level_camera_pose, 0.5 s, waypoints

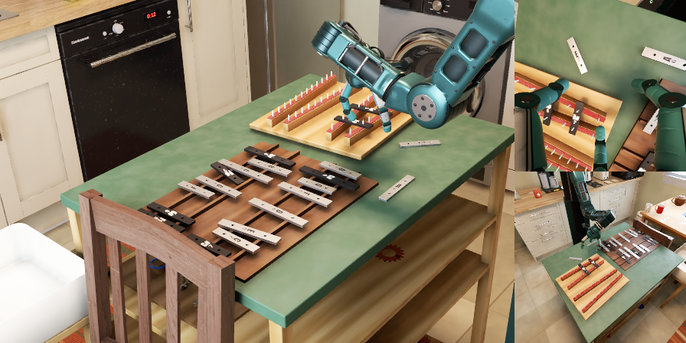R 242 689 1495, 26 96 11, -74 28 -61, 106, tips 0 -61 153, 53 30 153, -53 31 153. Base. Camera 802, -2 48 87, 100 5 0
R561672624526596511426528439106t500500500i500500500m500500500 B500500500

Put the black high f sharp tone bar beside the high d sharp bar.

R530672609512599503464507407110t500498500i502501500m498501500
